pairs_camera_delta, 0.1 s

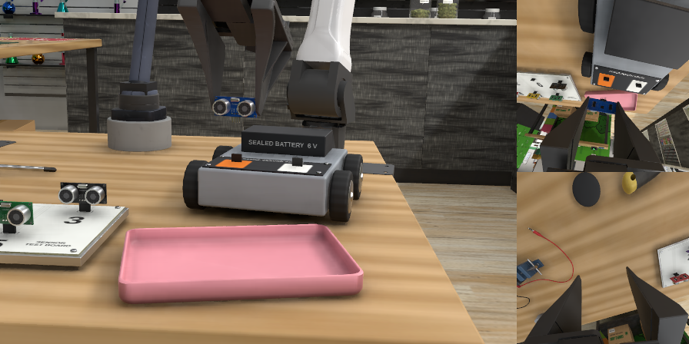R -563 -94 749, 0 99 17, 97 4 -25, 75. L -21 -72 707, -16 95 -26, 96 9 -26, 44. Camera 199, 2 -98 -22

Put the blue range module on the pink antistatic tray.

L: position x=+1 y=+0 z=+2 rotation rx=+0.4 ry=+0.1 rz=-0.2 grip=-1
